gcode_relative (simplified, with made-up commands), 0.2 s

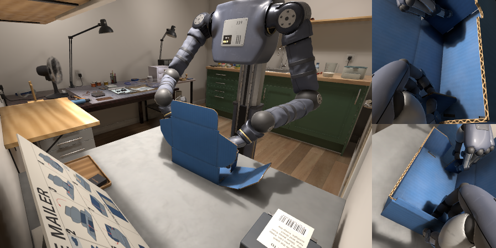R 462 25 48, 0 -4 -100, -4 100 -4, 3, tips 17 35 123, 16 61 124, 6 46 62, -10 43 56, -22 42 51. L 466 217 37, 33 7 -94, -57 81 -14, 0, tips 15 -40 103, 19 -53 109, 6 -45 62, -10 -43 56, -22 -42 51. Base. Camera 931 529 440, -64 -66 -39, -72 69 0

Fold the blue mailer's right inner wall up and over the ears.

T1 G91 G1 X0.2 Y-0.7 Z-0.5 A-3.4 B-0.1 C-0.1 S0.0
